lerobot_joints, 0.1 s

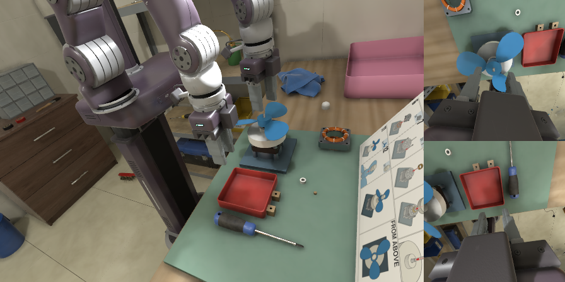R joints 6 22 17 123 1 18 -6, 366 -218 183, 1 1 -100, -1 -100 -1, 32. L joints -32 25 26 92 0 37 12, 404 -23 203, 0 0 -100, -33 -94 0, 50. Torso joints 800. Base. Camera 584 -545 497, -49 66 -57, 87 43 -24
{"right_j1.pos": 5.7, "right_j2.pos": 21.9, "right_j3.pos": 16.8, "right_j4.pos": 122.8, "right_j5.pos": 1.1, "right_j6.pos": 18.1, "right_j7.pos": -6.0, "right_grip.pos": 34, "left_j1.pos": -31.7, "left_j2.pos": 24.6, "left_j3.pos": 25.9, "left_j4.pos": 92.3, "left_j5.pos": -0.1, "left_j6.pos": 37.0, "left_j7.pos": 12.3, "left_grip.pos": 53, "t1.pos": 800.2, "forward.pos": 0.0, "left.pos": 0.0, "turn_left.pos": 0.0}

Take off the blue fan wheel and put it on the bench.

{"right_j1.pos": 5.7, "right_j2.pos": 21.9, "right_j3.pos": 16.8, "right_j4.pos": 122.7, "right_j5.pos": 1.2, "right_j6.pos": 18.2, "right_j7.pos": -6.1, "right_grip.pos": 34, "left_j1.pos": -31.6, "left_j2.pos": 27.4, "left_j3.pos": 27.4, "left_j4.pos": 91.3, "left_j5.pos": -0.1, "left_j6.pos": 33.8, "left_j7.pos": 15.0, "left_grip.pos": 53, "t1.pos": 800.2, "forward.pos": 0.0, "left.pos": 0.2, "turn_left.pos": 0.0}
